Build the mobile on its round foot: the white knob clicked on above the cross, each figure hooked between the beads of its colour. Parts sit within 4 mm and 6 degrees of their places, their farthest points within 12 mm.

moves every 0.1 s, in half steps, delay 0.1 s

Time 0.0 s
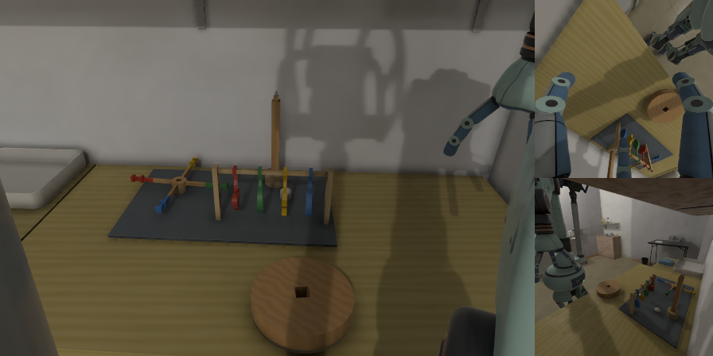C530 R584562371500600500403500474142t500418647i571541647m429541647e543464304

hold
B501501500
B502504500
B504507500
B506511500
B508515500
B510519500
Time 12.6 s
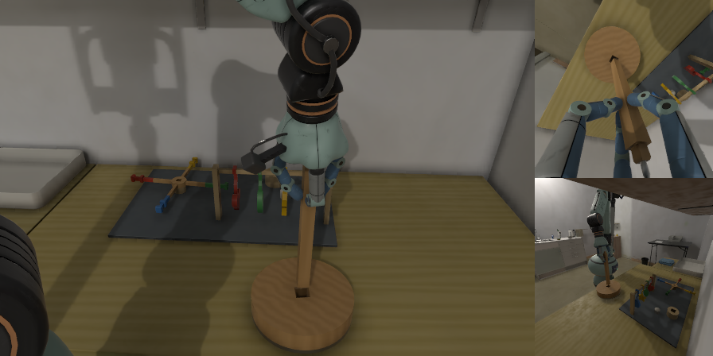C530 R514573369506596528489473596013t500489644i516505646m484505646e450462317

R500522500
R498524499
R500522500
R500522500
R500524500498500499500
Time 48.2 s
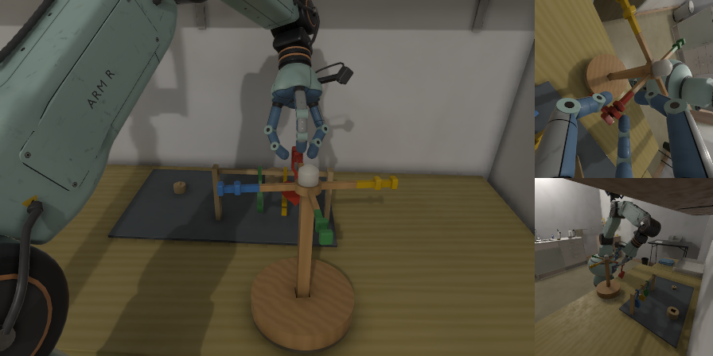C530 R511568399503575434416467457037t500473646i523513646m477514647e471497367

R502494501t500497500i503502500m498501500
R501484506
R500474510m498501500
R499468512
R494476518501504496500
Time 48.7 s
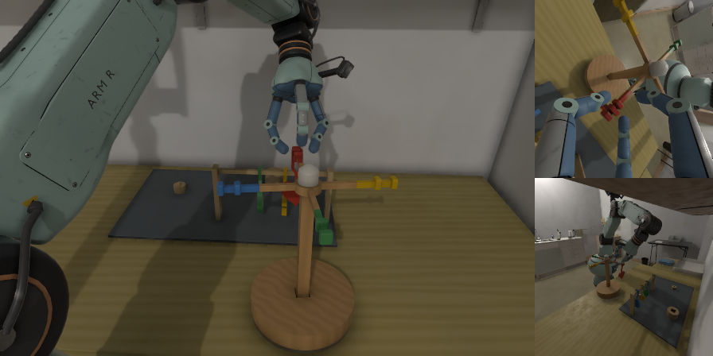C530 R512563401504575434416467457043t500470646i525515647m474515647e471497367

R490494527504510485500
R482514534510516473500
R473528540518522459500
R463536542526524449500
R458540543532520447500
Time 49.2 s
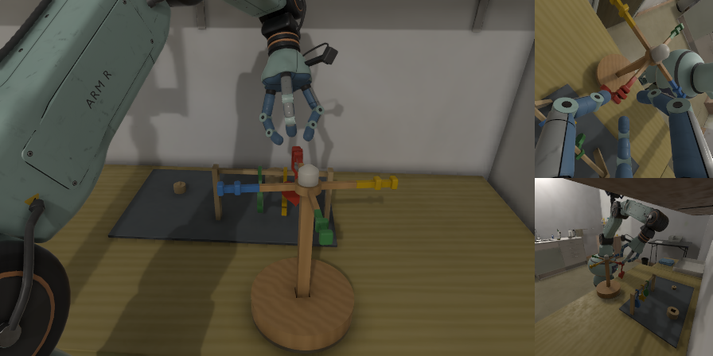C530 R506568410517580443405498470043t500470646i526515647m474515647e464496369

R449544544538518449500
R442548547543516450500
R437550550546510452500
R434550558548504456500
R445548564549500462500
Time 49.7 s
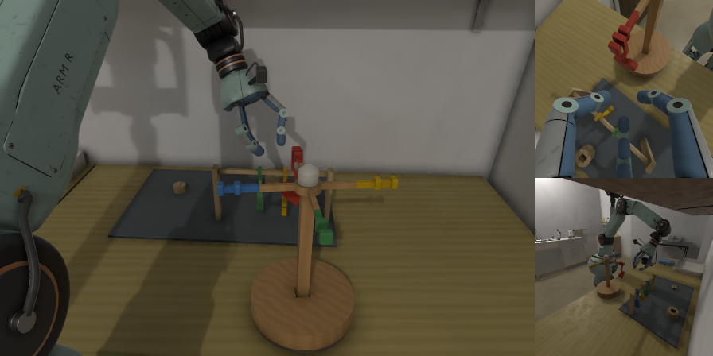C530 R491581425550582472413549491043t500470646i526515647m474515647e448490367

R468548563544498468500
R485544554535496474500
R496534535523494482500
R500520517513496492500
hold
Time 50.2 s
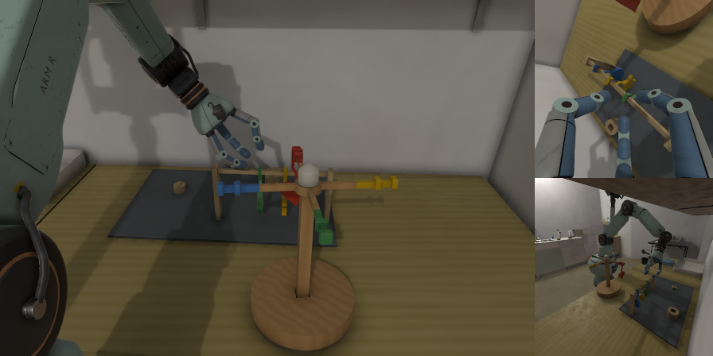C530 R487590437566575495426567505044t500470646i526515647m474515647e442493370

R502500501
hold
hold
R508506499
R516516499
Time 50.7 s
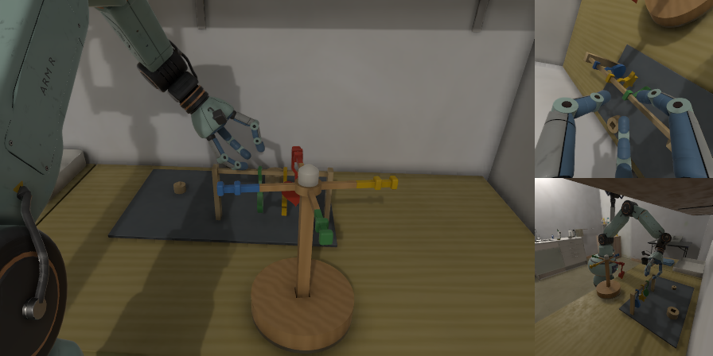C530 R488591438566575496425567505044t500470646i526515647m474515647e442494370

R524524498
R530528497t500505500i495497500m506497500
R527526498t500512500i490494500m511494500
R518518499i490494500m511494500
R510510500500500497500t500501500i498499499m503498499
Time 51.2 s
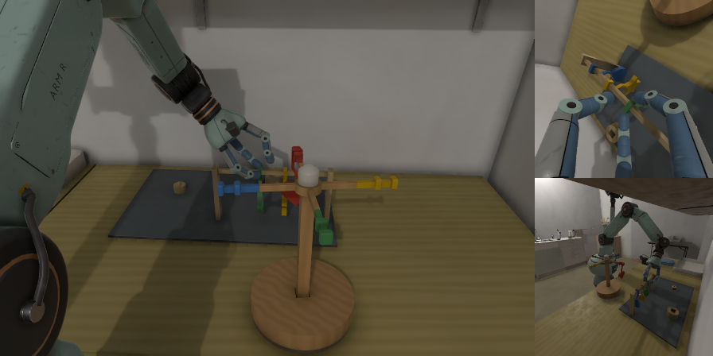C530 R495597437567575496426567505023t500481646i517510647m483510647e445497373

Rt500503499i495497498m506497498
Rt500503499i495498498m505497498
hold
hold
hold
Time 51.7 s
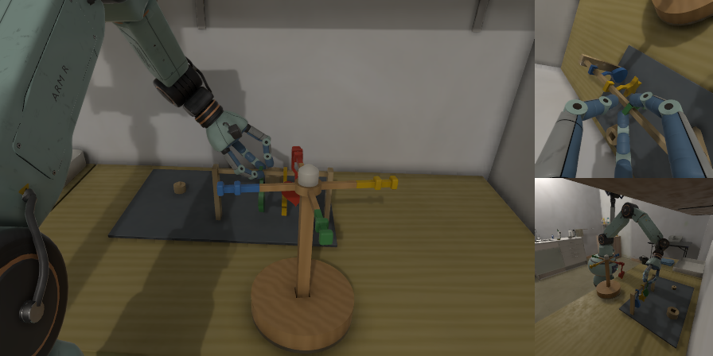C530 R495598437567574495426567505019t500483646i516509646m485507646e445497373

hold
hold
hold
hold
hold
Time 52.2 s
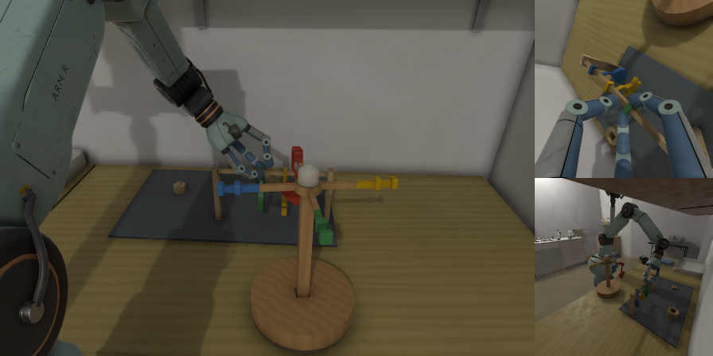C530 R495598437567574495426567505019t500483645i516508646m485507646e445497373

hold
hold
R500492500
R500484500
R500480503
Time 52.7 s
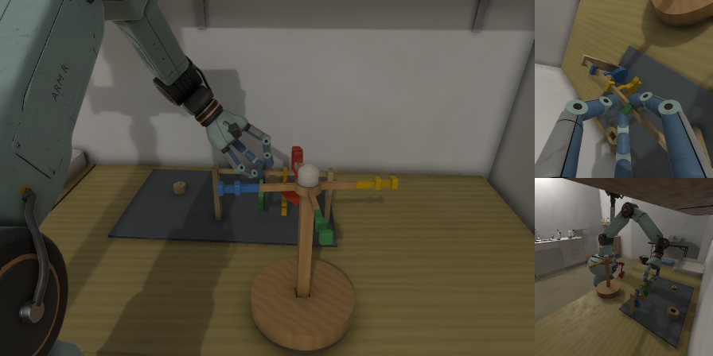C530 R495596437567574496426567505019t500483645i516508646m484507646e445496372

R500482507
R501482518
R503482530
R503480540
R502476544
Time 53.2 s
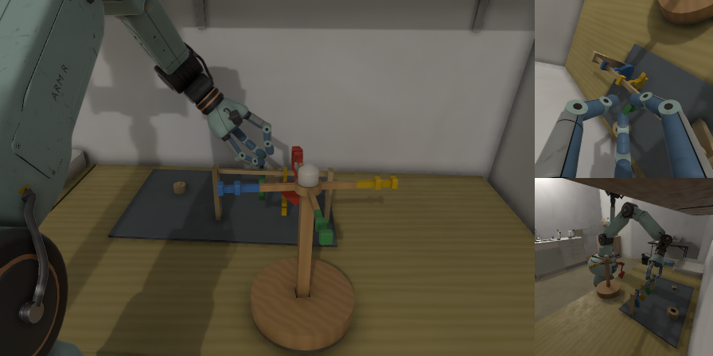C530 R495591443567574495426567505019t500483645i516508646m484507646e445498374

R504464555
R503454560
R501444546
R498440519
R496436482
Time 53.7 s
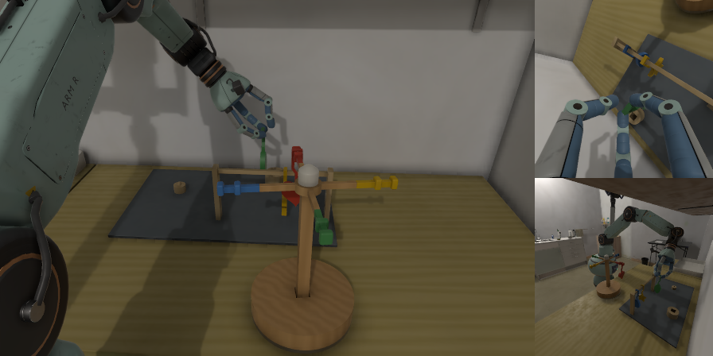C530 R495578455567574495426567505019t500483645i516508646m484507646e446502377

R492434447502500501500
R492434417502502501500
R496434399
R499436392500504500500
R503436392499508502500
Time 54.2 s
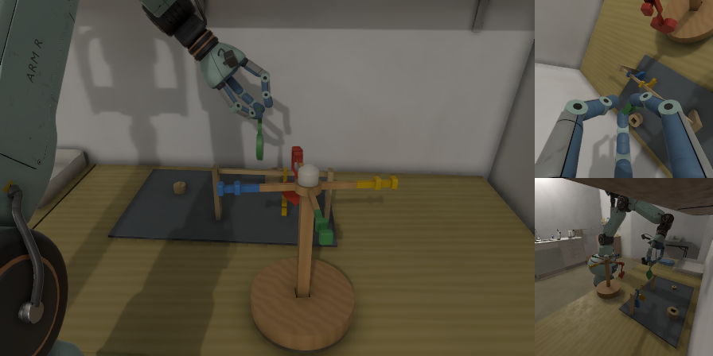C530 R494560433567574496426567507019t500483645i516508646m484507646e444480356

R509436394497510500500
R515434394497512500500
R522434394499518502500
R528434399499522502500
R540434403499524502500
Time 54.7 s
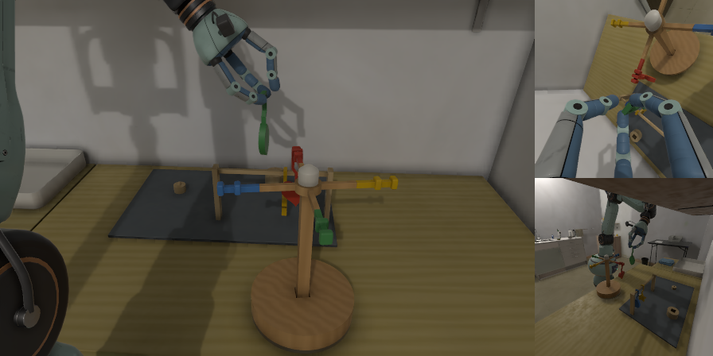C530 R499543405565575488427566516019t500483645i516508646m485507646e443466333

R550434407497526500500
R562440411498530499500
R575450414500534500500
R585468416499536502500
R590488417497540500500
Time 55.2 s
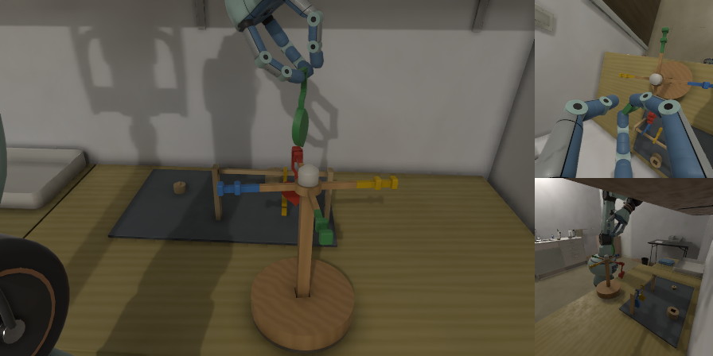C530 R516529380558576470433565536019t500483645i516508646m485507646e444462322

R586518419497544500500
R577544420498548499500
R557570420497552500500
R534586421497556500500
R511592426497560500500
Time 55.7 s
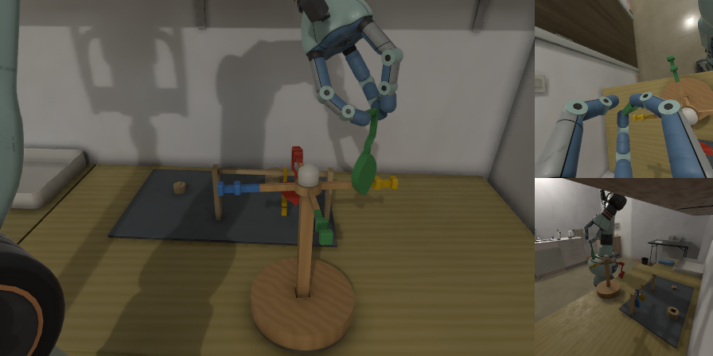C530 R532542357538576447455565561019t500483645i516508646m485507646e455466329

R494590431499562502500
R485576444499556502500
R481560456499546502500
R484540471500532500500
R490522483500520500500
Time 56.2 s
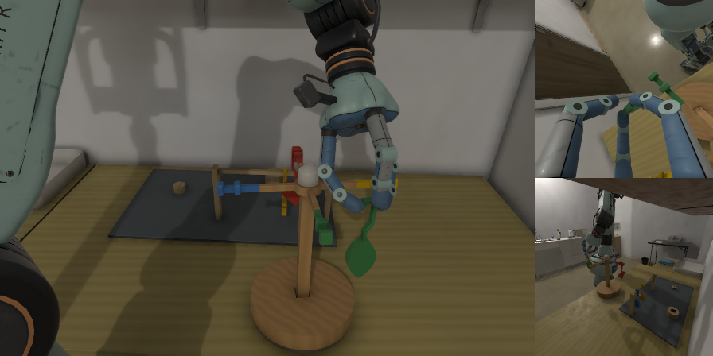C530 R528561343509576435486565574019t500483645i516508646m485507646e466471335

R495510494500510500500
hold
R500500500
hold
hold
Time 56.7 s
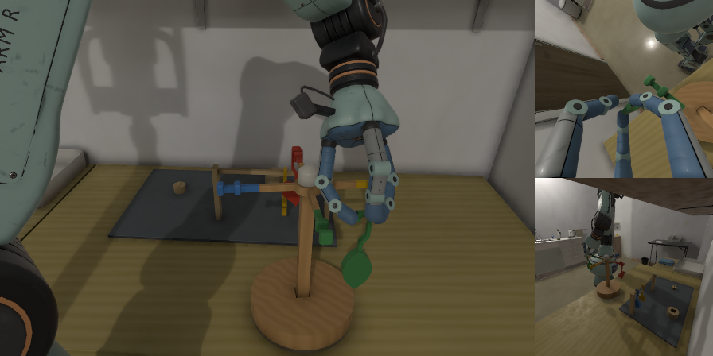C530 R528562342506576435489565575019t500483645i516508646m485507646e467471335

hold
hold
hold
hold
hold
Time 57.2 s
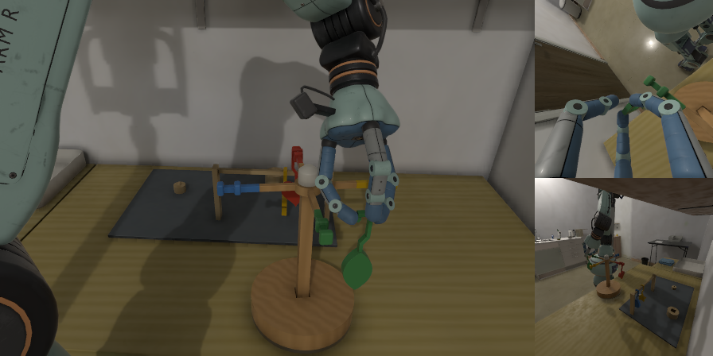C530 R528562342506576435489565575019t500483645i516508646m485507646e467471335

hold
hold
hold
hold
hold
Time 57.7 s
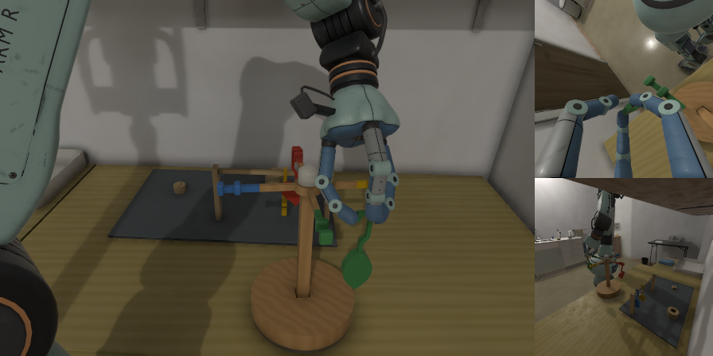C530 R528562342506576435489565575019t500483645i516508646m485507646e467471335

hold
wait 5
R488500499
R477502500499500502500
R464502501
R457502500
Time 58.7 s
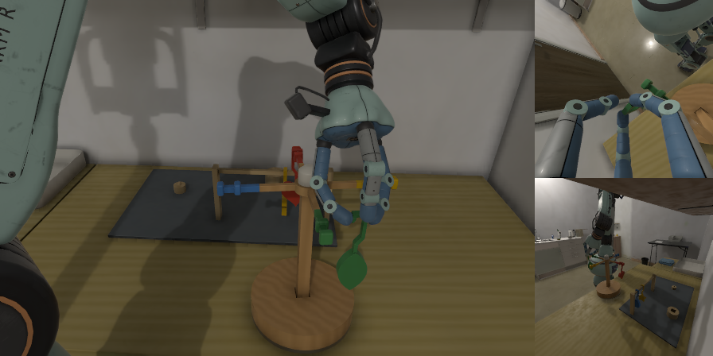C530 R524562342506575434489566574019t500483645i516508646m485507646e465470334

R458504499
R468508499499500502500
R480512500
R490516500
R497516500
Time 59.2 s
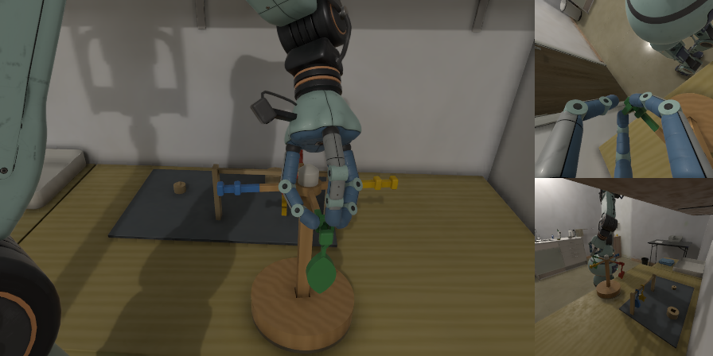C530 R516565342506575434488566574019t500483645i516508646m485507646e462469334

R501516498
R502514497
R502510494
R502508491
R500506490
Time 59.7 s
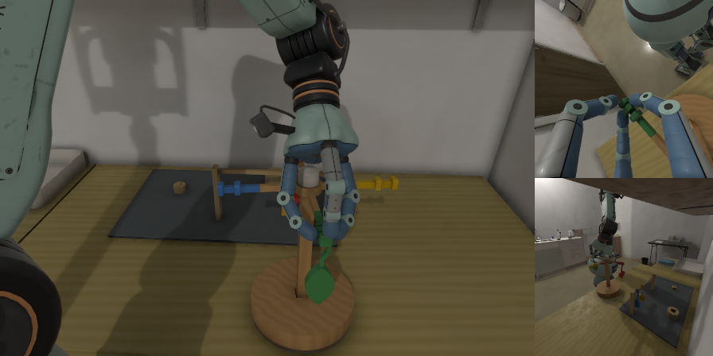C530 R516568341505575434488566574019t500483645i516508646m485507646e463470335

hold
hold
R500500500
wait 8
Ri497499499
Rt500496500i500501499m500502499
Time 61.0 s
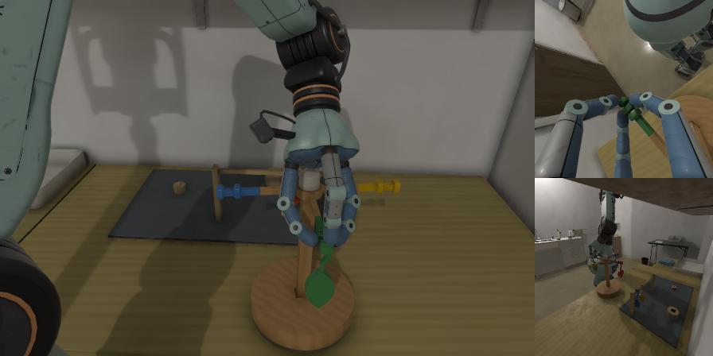C530 R516569340505575434488566574019t500483645i516508646m485507646e463469334

Rt500492501i505504500m495505500
Rt500491501i507505501m492506500
Rm492506501
Rm495503501
Rm498501500
